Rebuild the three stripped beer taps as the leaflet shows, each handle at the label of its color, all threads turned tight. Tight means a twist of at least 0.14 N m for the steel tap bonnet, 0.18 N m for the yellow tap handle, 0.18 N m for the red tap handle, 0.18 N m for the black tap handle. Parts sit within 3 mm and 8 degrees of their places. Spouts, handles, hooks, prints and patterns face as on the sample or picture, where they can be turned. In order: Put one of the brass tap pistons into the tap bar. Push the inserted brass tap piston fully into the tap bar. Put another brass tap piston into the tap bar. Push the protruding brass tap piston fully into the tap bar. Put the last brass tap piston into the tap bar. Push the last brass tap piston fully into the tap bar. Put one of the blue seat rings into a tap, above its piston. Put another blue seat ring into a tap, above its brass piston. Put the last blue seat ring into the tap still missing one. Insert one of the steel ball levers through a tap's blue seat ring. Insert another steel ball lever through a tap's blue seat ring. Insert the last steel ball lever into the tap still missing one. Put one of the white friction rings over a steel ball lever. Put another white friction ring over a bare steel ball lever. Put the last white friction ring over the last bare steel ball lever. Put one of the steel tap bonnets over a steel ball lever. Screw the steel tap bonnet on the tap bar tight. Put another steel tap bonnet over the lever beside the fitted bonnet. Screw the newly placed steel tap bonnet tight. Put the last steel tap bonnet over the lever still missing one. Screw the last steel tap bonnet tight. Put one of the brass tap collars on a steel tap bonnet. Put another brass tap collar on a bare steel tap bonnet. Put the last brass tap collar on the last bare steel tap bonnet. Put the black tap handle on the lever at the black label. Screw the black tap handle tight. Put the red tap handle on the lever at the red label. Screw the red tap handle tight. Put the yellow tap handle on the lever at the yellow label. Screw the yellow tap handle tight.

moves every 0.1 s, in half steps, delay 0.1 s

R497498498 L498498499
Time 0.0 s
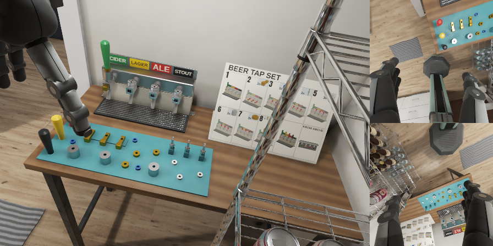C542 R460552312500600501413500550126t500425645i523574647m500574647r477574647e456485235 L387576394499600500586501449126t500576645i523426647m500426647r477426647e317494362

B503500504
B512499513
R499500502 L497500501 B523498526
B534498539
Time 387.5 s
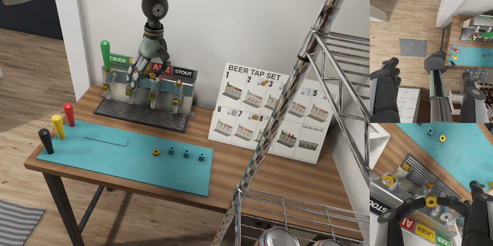C542 R486615440500600499418499443018t500481629i523582643m500517630r477577645e491518371 L357535439499600499599501483126t500576645i523426647m500426647r477426647e302454385

R504506534
R502506518
Ri500498501
R499498497
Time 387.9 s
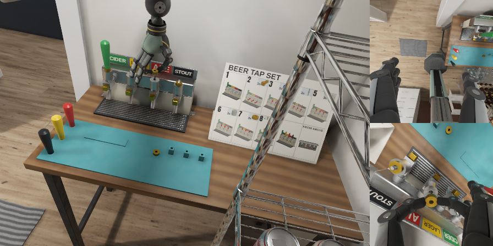C542 R487616445500600499418499443018t500481629i523580644m500517630r477577645e486519375 L357535439499600499599501483126t500576645i523426647m500426647r477426647e302454385

hold
hold
R497498498
hold
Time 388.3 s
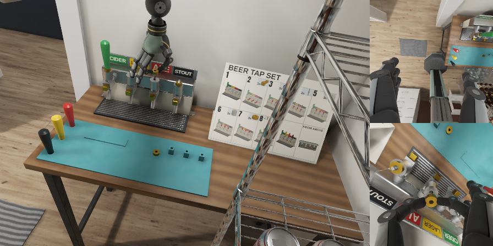C542 R487616445500600500418500443018t500481629i523578645m500517630r477577645e486519375 L357535439499600499599501483126t500576645i523426647m500426647r477426647e302454385

hold
hold
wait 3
R498502496
R499506497
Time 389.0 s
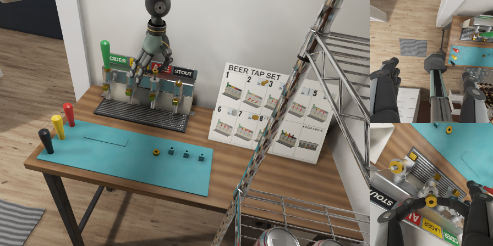C542 R487616445500600500418500443018t500481629i523578645m500517630r477577645e486519375 L357535439499600499599501483126t500576645i523426647m500426647r477426647e302454385

R499506497
R498506496
R498506496
R498506496
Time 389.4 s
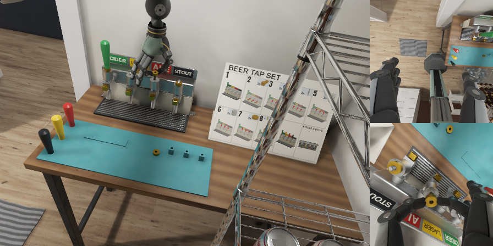C542 R487618445500600500418500443018t500481629i523578645m500517630r477577645e485520376 L357535439499600499599501483126t500576645i523426647m500426647r477426647e302454385

hold
hold
hold
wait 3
R498508496
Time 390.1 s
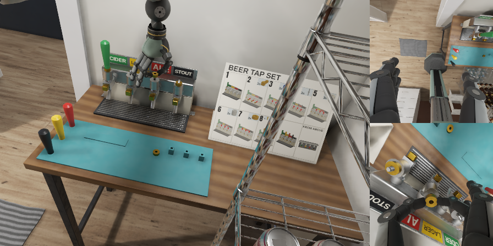C542 R487619445500600500418500443018t500481629i523578645m500517630r477577645e485521376 L357535439499600499599501483126t500576645i523426647m500426647r477426647e302454385

R498516496
R498516496
R498508499
hold
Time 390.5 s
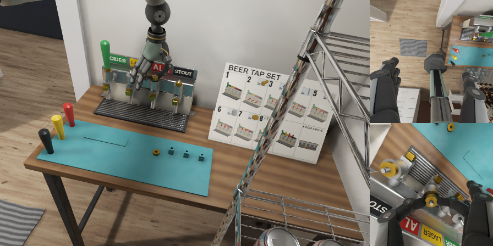C542 R487623445500600500418500443018t500481629i523578645m500517630r477577645e484523376 L357535439499600499599501483126t500576645i523426647m500426647r477426647e302454385

R498498496
R498498496
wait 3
Rt500502499m500497499
Rt500500499m500499500
Rt500499500m500501500
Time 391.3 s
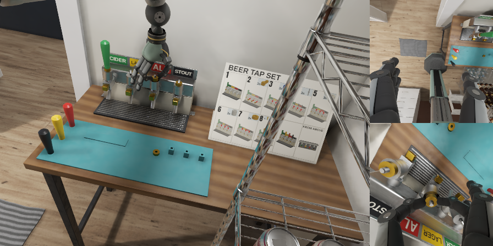C542 R487623445500600500418500443018t500481629i523578645m500517630r477577645e484523376 L357535439499600499599501483126t500576645i523426647m500426647r477426647e302454385

Rt500499500
Rt500499500m500501499
Rt500498500i500502499m500501500r500502499
Rt500494500i500503499m500505499r500503499
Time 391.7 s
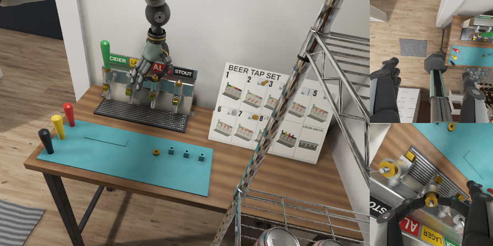C542 R487623445500600500418500443022t500479629i523578645m500519630r477577645e484523376 L357535439499600499599501483126t500576645i523426647m500426647r477426647e302454385

Rt500494500i500513493m500506500r500514493
Ri500514492r500517491
Ri500513492r500516490
Ri500511492r500511492
